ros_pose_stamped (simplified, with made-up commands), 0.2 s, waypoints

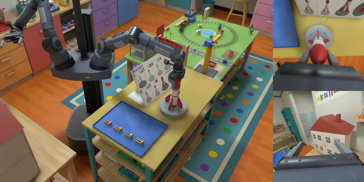R 185 -436 430, 98 18 -7, 18 -98 -10, 110. L 318 705 234, 0 0 -100, -75 66 0, 57. Base. Camera 1674 497 1328, -76 -3 -65, -5 100 0
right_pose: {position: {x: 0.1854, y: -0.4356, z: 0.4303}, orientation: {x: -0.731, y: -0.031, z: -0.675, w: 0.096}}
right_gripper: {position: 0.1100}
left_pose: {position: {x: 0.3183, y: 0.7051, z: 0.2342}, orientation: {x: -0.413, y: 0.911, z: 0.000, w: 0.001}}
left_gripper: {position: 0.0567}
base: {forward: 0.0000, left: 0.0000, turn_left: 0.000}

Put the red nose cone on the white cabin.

right_pose: {position: {x: 0.1854, y: -0.4355, z: 0.4303}, orientation: {x: -0.731, y: -0.031, z: -0.675, w: 0.096}}
left_pose: {position: {x: 0.3188, y: 0.7036, z: 0.2263}, orientation: {x: -0.413, y: 0.911, z: 0.000, w: 0.001}}
left_gripper: {position: 0.0467}
base: {forward: 0.0000, left: -0.0001, turn_left: 0.000}
